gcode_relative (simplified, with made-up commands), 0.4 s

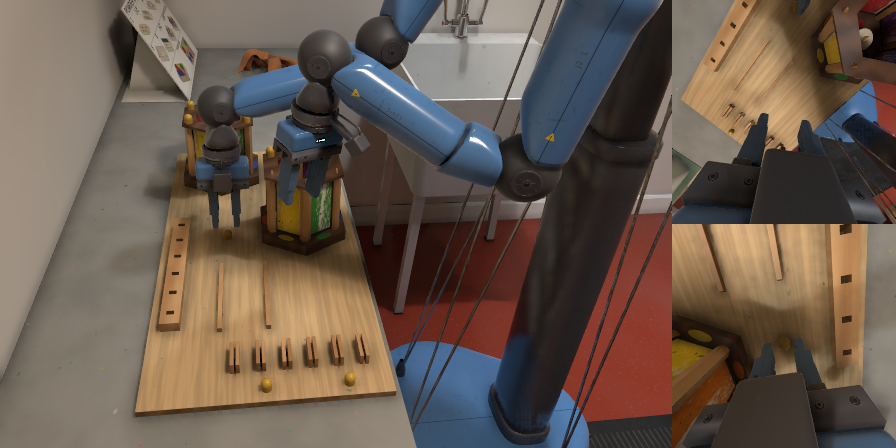R 582 -80 58, 0 14 -99, 100 1 0, 29. L 453 84 221, 14 -5 -99, -86 -51 -9, 42. Base. Camera 521 884 726, -13 -81 -58, -99 13 4

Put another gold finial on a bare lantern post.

T1 G91 G1 X0.0 Y-0.3 Z-3.3
